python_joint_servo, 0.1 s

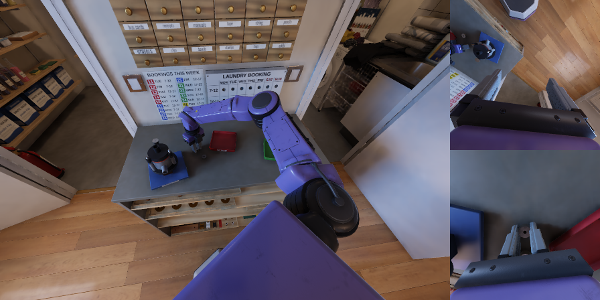R joints 99 34 55 69 87 77 -1, 606 -268 16, 0 0 -100, 14 -99 0, 23. L joints 152 -1 14 48 43 -133 60, 540 171 484, 0 0 -100, 0 100 0, 94. Torso joints 780. Base. Head -40 50. Camera 109 -49 631, 49 -41 -77, -64 -77 0
right.servo_j([1.720, 0.600, 0.965, 1.208, 1.516, 1.346, -0.017])
right.gripper.move(0.023)
left.servo_j([2.658, -0.024, 0.244, 0.834, 0.755, -2.314, 1.054])
left.gripper.move(0.094)
torso.move(0.780)
base.move(0.000, 0.000, 0.000)
head.move(-0.697, 0.880)

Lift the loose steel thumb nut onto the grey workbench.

right.servo_j([1.721, 0.601, 0.965, 1.212, 1.515, 1.345, -0.015])
right.gripper.move(0.038)
head.move(-0.695, 0.880)
